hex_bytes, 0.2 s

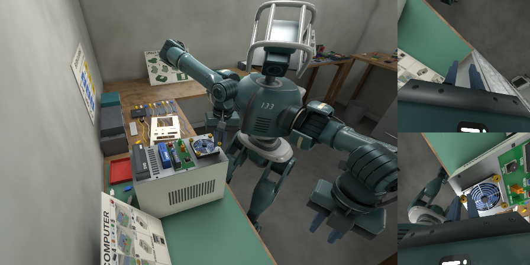R 85 466 554, 0 100 0, -100 0 -9, 15. L 286 433 213, 0 100 0, 78 0 -63, 27. Base. Camera 759, 1 60 80, 100 -2 0

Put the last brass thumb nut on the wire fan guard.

800801826800800800EE3800800800800800800C23800800800
